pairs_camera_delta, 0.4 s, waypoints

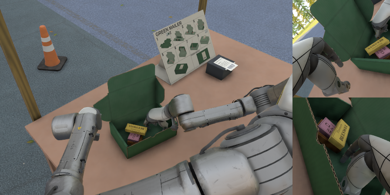R 42 146 1208, 4 64 76, -94 -24 25, 36, tips 12 13 133, 16 84 135, 7 47 77, -11 43 69. L -196 122 1028, 2 57 82, -23 80 -56, 24, tips 14 -23 134, 17 -78 136, 7 -47 80, -11 -44 71. Base. Camera 938, 0 -74 -67

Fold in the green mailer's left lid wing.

R: position x=+2 y=+8 z=+8 rotation rx=-0.3 ry=+0.4 rz=-0.3 grip=+1 thumb thumb_x=+0 thumb_y=+1 thumb_z=+0 index index_x=+1 index_y=+4 index_z=+1 middle middle_x=+0 middle_y=+0 middle_z=+2 ring ring_x=+0 ring_y=+0 ring_z=+1 | L: position x=-27 y=-37 z=+18 rotation rx=-1.0 ry=-3.0 rz=-17.1 grip=+1 thumb thumb_x=+0 thumb_y=+0 thumb_z=+0 index index_x=+0 index_y=+0 index_z=+0 middle middle_x=+0 middle_y=+0 middle_z=+0 ring ring_x=+0 ring_y=+0 ring_z=+0 | base forward=+0 left=+0 turn_left=+0.0
